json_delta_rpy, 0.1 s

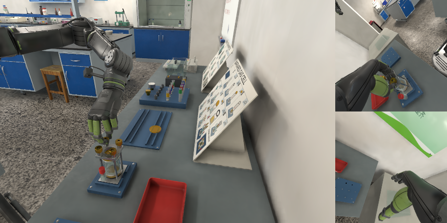R 501 -148 424, 0 0 -100, 100 0 0, 96, tips 15 -12 123, 21 106 124, 4 106 125, -13 107 122, -28 104 102. L 434 275 134, 11 -6 -99, -15 98 -8, 10, tips 14 -35 123, 24 -61 125, 7 -59 125, -10 -40 59, -21 -40 53. Base. Camera 787 -55 467, -38 79 -48, 90 44 1

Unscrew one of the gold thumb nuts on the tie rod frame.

{"left": {"position": {"x": -0.1, "y": -0.5, "z": 0.4}, "rotation": {"roll": 0.0, "pitch": 0.0, "yaw": 7.3}, "grip": 0.00}}
